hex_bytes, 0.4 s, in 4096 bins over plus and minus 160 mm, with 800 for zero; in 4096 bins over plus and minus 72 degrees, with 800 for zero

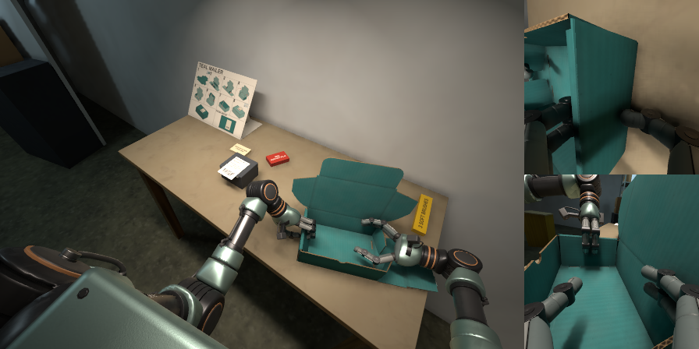R 312 619 342, -86 18 48, 45 -19 88, 74, tips 0 -45 146, 12 44 147, -12 48 147. L 139 666 369, 60 79 -16, -76 62 20, 23, tips 0 18 127, 12 -22 132, -12 -22 132. Base. Camera 693, 0 71 70, 100 0 0

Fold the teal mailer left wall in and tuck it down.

7FD8037FC80080080066580080080080080C8008008008007F98147B387C7FE808F068008148088008027F38008107F28007FC7FF
